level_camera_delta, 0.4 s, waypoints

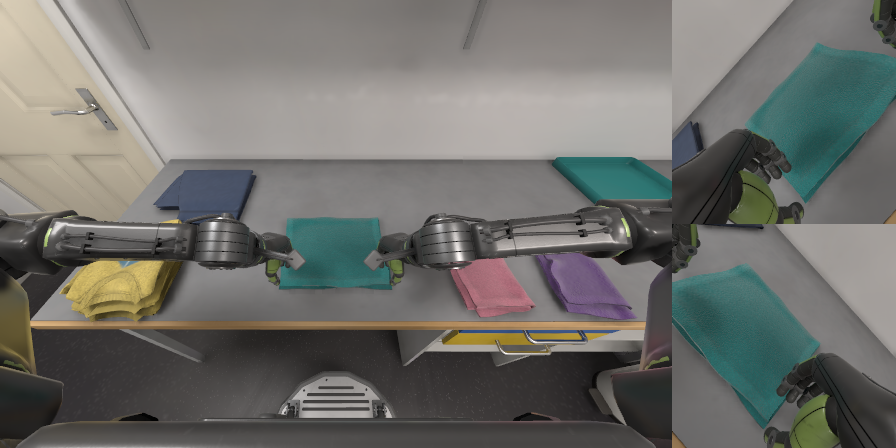R 124 469 263, 3 99 -13, -24 13 96, 36, tips 15 21 124, 21 72 125, 4 73 126, -12 72 122, -28 74 109. L -129 469 264, -3 99 -13, -23 -13 -96, 36, tips 15 -22 124, 21 -72 125, 4 -72 125, -13 -73 121, -28 -74 109. Base. Head 0 49. Camera 1355, 0 75 66, 100 0 0

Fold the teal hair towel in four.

R494500518501493500504t500498500i500502500m500502500r500502500l500502500 L507500503501508499504t500502500i500498500m500498500r500498500l501497500 B500500500 E500500
